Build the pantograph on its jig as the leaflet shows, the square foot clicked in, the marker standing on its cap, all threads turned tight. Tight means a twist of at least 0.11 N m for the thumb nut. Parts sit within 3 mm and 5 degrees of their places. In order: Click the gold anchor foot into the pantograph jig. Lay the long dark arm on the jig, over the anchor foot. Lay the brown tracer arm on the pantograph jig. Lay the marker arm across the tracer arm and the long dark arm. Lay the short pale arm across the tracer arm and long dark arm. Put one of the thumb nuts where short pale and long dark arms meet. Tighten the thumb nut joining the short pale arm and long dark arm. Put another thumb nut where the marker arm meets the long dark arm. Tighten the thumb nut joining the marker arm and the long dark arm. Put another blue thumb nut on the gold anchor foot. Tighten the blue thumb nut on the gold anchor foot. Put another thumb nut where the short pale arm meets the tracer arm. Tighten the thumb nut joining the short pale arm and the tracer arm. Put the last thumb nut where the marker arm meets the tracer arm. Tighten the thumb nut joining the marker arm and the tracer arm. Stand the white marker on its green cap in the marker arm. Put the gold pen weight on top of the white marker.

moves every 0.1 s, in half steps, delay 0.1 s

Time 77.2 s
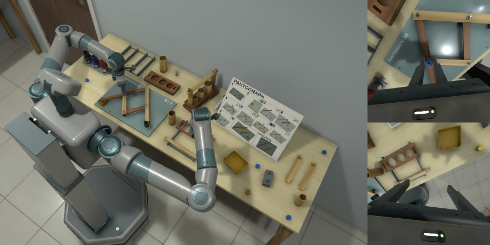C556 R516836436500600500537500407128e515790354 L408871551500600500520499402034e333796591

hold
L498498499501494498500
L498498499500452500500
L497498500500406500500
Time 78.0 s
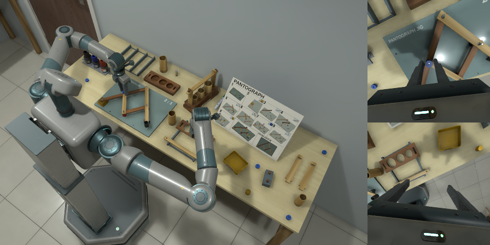C556 R516836436500600500537500407128e515790354 L408871551500600500582500443034e333798591

L497498500501344498500
L498498499500342500500
L498500499498342499500
L498500499498342499500e504510498
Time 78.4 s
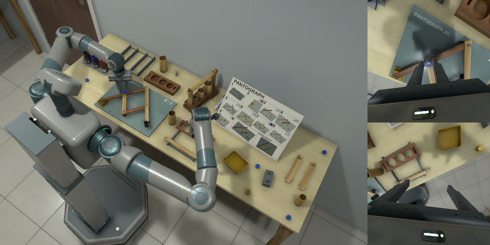C556 R516836436500600500537500407128e515789354 L408871551500600501597499524034e333799590

L497498500500344500500
L497498500500344500500
L497498500500344500500
L497500500500342500500
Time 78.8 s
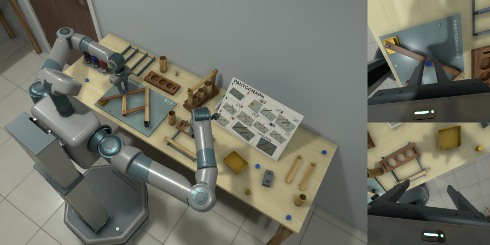C556 R516836436500600500537500407128e515789354 L408871551500600501546499589034e333801590

L497498500500342500500e500510500
L496498499500342500500
L498498499501344498500
L498498499501344498500
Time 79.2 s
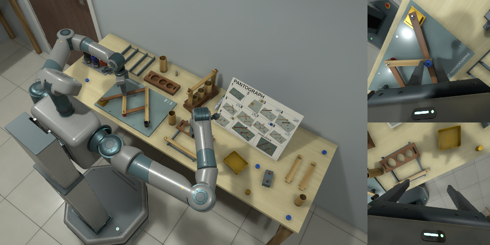C556 R516836436500600500537500407128e515789354 L408871551499600501463499593034e333802590

L498500499501344498500e500510500
L496500499498344499500
L497500500498342499500
L497498500498342499500
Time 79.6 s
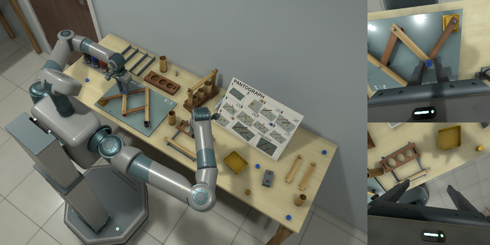C556 R516836436500600500537500407128e515790354 L408871551499600500406499533034e333804590

L498498499500348500500
L498498499500386500500
L498500499500432500500
hold
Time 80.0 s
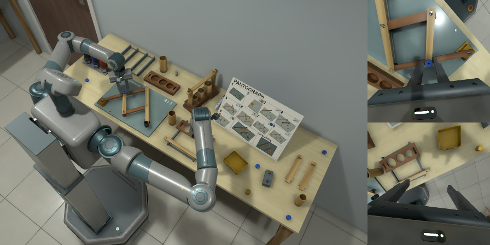C556 R516836436500600500537500407128e515790354 L408871551499600500406499466034e333807590

hold
L497498500
hold
L497498500500500500478
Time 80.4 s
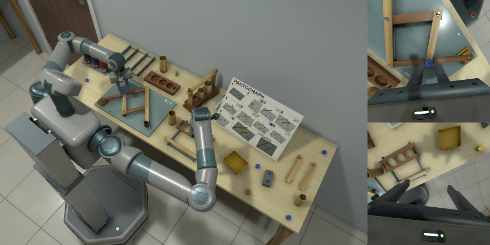C556 R516836436500600500537500407128e515790354 L408871551500600500407499462034e333807590

hold
hold
hold
L497498500500522500500e499492502
L497498500500566500500
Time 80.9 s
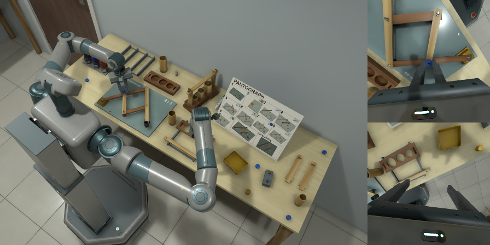C556 R516836436500600500537500407128e515790354 L408871551499600500407499464023e333807590

L497498500500612500500
L497500500500640500500
L497500500500652500500e504486501
L497500500500656500500
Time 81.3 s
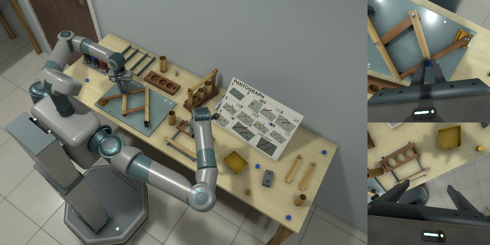C556 R516836436500600500537500407128e515789354 L408871551499600500404500528023e333805590

L497500500500656500500
L497500500502656501500
L497500500502656501500
L497500500502658501500e503482503
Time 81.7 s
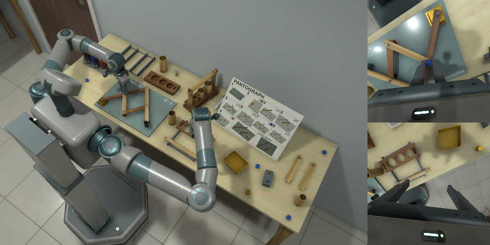C556 R516836436500600500537500407128e515789354 L408871551500600500458499591023e333803590

L496500502500658500500
L496500502500658500500
L496500502502656501500
L497500503503656500500
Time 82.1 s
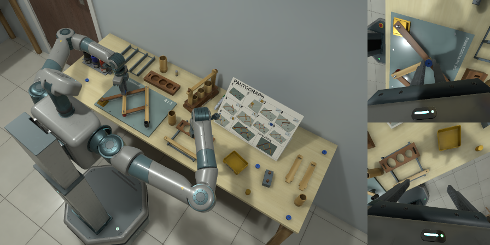C556 R516836436500600500537500407128e515789354 L408871551500600500541500591023e333801590

L497500503503656500500
L497500503503656500500e502484501
L497500503503656500500
L497500503503658500500
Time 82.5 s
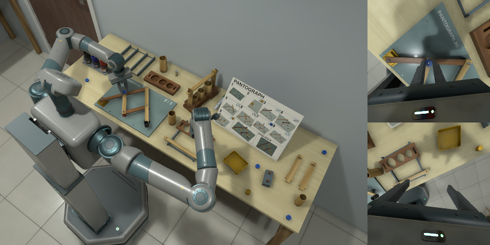C556 R516836436500600500537500407128e515790354 L408871550501600500596499530023e333799590

L497500503503658500500
L499500504501648498500
L499500504501632498500
L499500504501606498500
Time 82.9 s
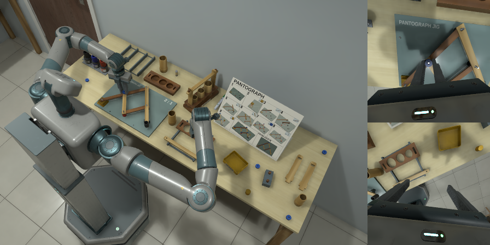C556 R516836436500600500537500407128e515790354 L408871550501600500587499451023e333798591

L500500503503580500500
L500500503503552500511
hold
hold
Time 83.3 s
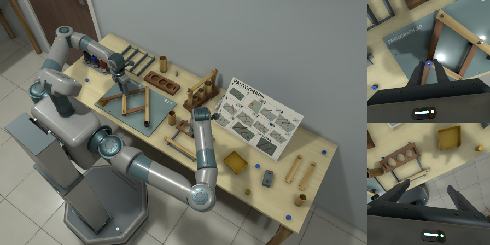C556 R516836436500600500537500407128e515790354 L408871551500600500564500423034e333798591

hold
L497496497500476500500e499496502
L497498500498430499500
L497498500498386499500
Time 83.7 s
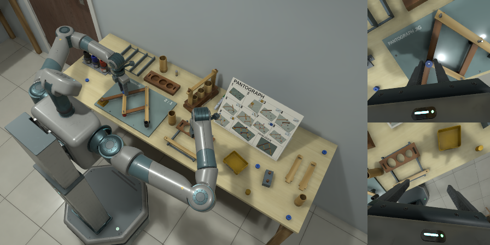C556 R516836436500600500537500407128e515790354 L408871551501600500571500430034e333797591

L497500500500358500500
L497498500500348500500e503506500
L498498499500344500500
L497498500501344498500
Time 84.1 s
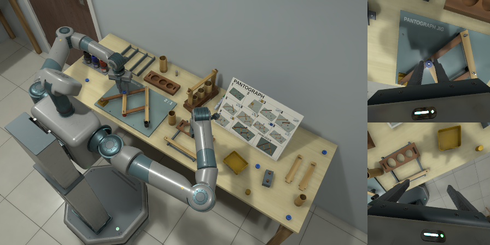C556 R516836436500600500537500407128e515790354 L408871551501600501600499501034e333798591

L497500500501344498500
L497500500500344500500
L497498500500344500500e503510500
L498498499498344499500
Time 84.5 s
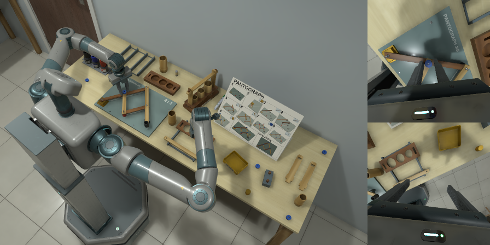C556 R516836436500600500537500407128e515789354 L408871551500600501566499575034e333801590

L498498499500344500500
L497500500500344500500
L497500500500344500500e503506500
L497500500501344498500
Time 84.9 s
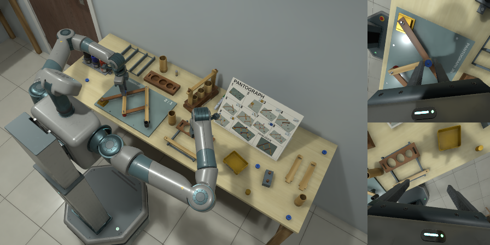C556 R516836436500600500537500407128e515789354 L408871551499600501487499599034e333802590

L498498499501344498500
L497498497500344500500
L498498499498344499500
L497498500498344499500
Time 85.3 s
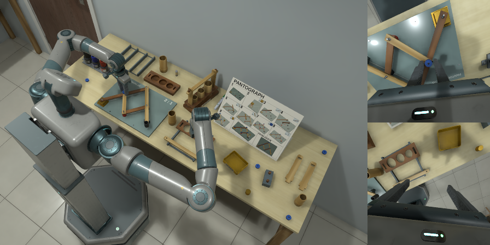C556 R516836436500600500537500407128e515790354 L408871551499600501417499556034e334804590

L497500500500344497500e497512497
L497498500501344498500
L496500499500344500500
L497500497500368500500
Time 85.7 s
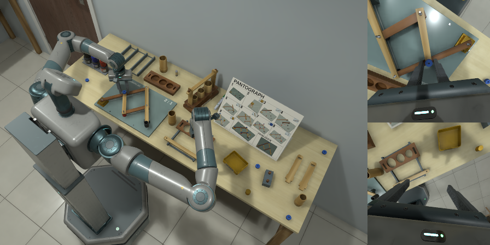C556 R516836436500600500537500407128e515789354 L408871551500600500403500474034e333806590

L498500499498414499500
hold
L497498500
L497498500500496500500
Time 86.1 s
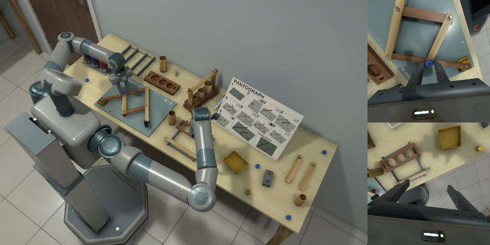C556 R516836436500600500537500407128e515789354 L408871551500600500419500441034e333807590

hold
hold
L497498500500500500478
hold
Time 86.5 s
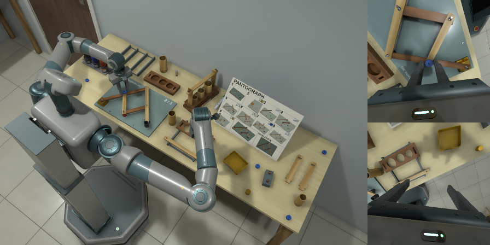C556 R516836436500600500537500407128e515789354 L408871551500600500420500440029e333807590

hold
hold
L498500499500508500500
L498500499500548500500
L497500500500594500500e504488501
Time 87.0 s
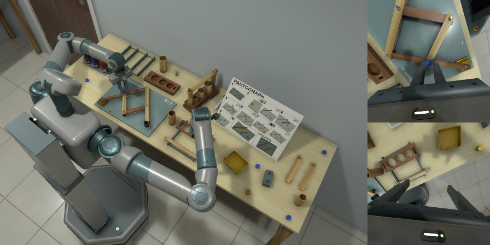C556 R516836436500600500537500407128e515789354 L408871551500600499419499442023e333807590

L497500500500632500500
L497500500500648500500
L497500500500654500500
L497500500502656501500e507486501
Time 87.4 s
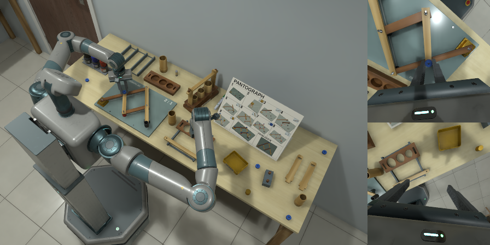C556 R516836436500600500537500407128e515789354 L408871551500600500400500505023e333805590

L497500500502656501500
L497500500502658501500
L497500500500658503500
L496500502500658503500
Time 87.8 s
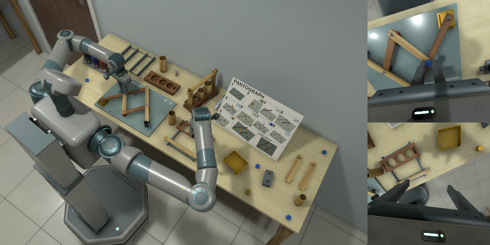C556 R516836436500600500537500407128e515789354 L408871551500600500438500579023e333803590

L496500502502656501500e504482501
L496500502502656501500
L496500502502656501500
L496500502502658501500
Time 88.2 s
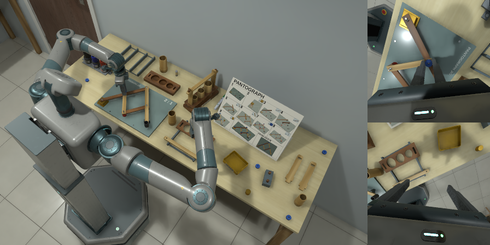C556 R516836436500600500537500407128e515790354 L408871551500600500518500598023e333801590

L497500503503658500500
L497500503503658500500
L497500503503656500500e502484501
L497500503503656500500
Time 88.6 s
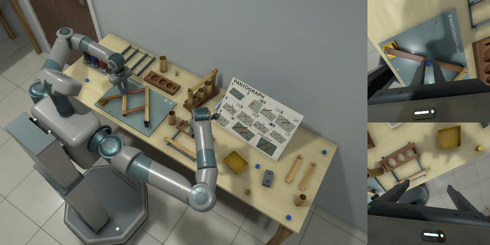C556 R516836436500600500537500407128e515789354 L408871550500600500586500550023e333800590

L497500503503656500500
L497500503503658500500
L499500504501656498500
L499500504501642498500
